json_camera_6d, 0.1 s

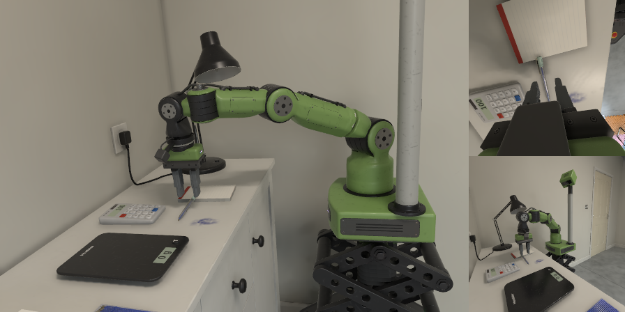R -118 91 1023, 10 93 35, 97 -2 -23, 33. Camera 394, -8 -96 -26
{"arm": {"position": [-0.118, 0.091, 1.023], "rotation": [0.212, -0.364, 0.907, 0.972, -0.019, -0.234], "gripper": 0.033}}

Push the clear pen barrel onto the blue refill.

{"arm": {"position": [-0.111, 0.070, 1.020], "rotation": [0.212, -0.362, 0.908, 0.971, -0.027, -0.238], "gripper": 0.073}}
